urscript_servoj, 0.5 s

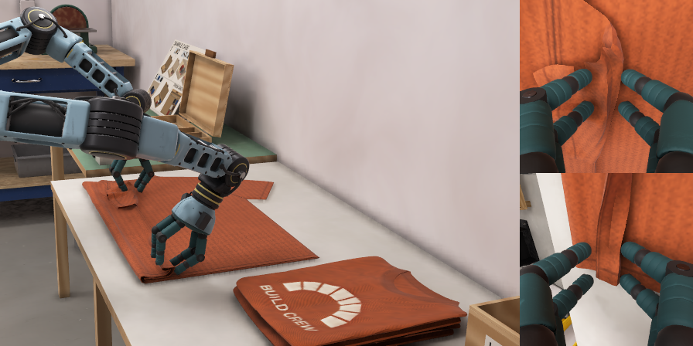R joints 88 32 -114 67 116 -95 30, 448 -230 32, -55 0 -83, 83 0 -55, 27, tips 19 -22 131, 19 22 131, -19 22 131, -19 -22 131. L joints -66 141 34 89 -63 57 31, 494 285 29, -8 0 -100, 100 0 -8, 26, tips 19 21 131, 19 -21 131, -19 -21 131, -19 21 131. Torso joints 664. Base. Camera 89 -1505 599, 38 88 -28, 92 -39 3
servoj([1.5443, 0.5636, -1.9892, 1.1685, 2.0326, -1.6623, 0.5279]) # right
rq_move(193) # right
set_thumb([0.019, -0.022, 0.131]) # right
set_index([0.019, 0.022, 0.131]) # right
set_middle([-0.019, 0.022, 0.131]) # right
set_ring([-0.019, -0.022, 0.131]) # right
servoj([-1.1432, 2.4609, 0.5980, 1.5517, -1.0919, 0.9956, 0.5337]) # left
rq_move(195) # left
set_thumb([0.019, 0.021, 0.131]) # left
set_index([0.019, -0.021, 0.131]) # left
set_middle([-0.019, -0.021, 0.131]) # left
set_ring([-0.019, 0.021, 0.131]) # left
set_torso([0.664])
set_base([0.000, 0.000, 0.0000])

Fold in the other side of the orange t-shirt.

servoj([1.5728, 0.5906, -2.0016, 1.2276, 2.0148, -1.6159, 0.5520]) # right
rq_move(165) # right
set_thumb([0.019, -0.028, 0.131]) # right
set_index([0.019, 0.028, 0.131]) # right
set_middle([-0.019, 0.028, 0.131]) # right
set_ring([-0.019, -0.028, 0.131]) # right
servoj([-1.1366, 2.4614, 0.5946, 1.5598, -1.0989, 0.9906, 0.5432]) # left
rq_move(165) # left
set_thumb([0.019, 0.028, 0.131]) # left
set_index([0.019, -0.028, 0.131]) # left
set_middle([-0.019, -0.028, 0.131]) # left
set_ring([-0.019, 0.028, 0.131]) # left
set_torso([0.665])
set_base([0.000, 0.000, -0.0001])
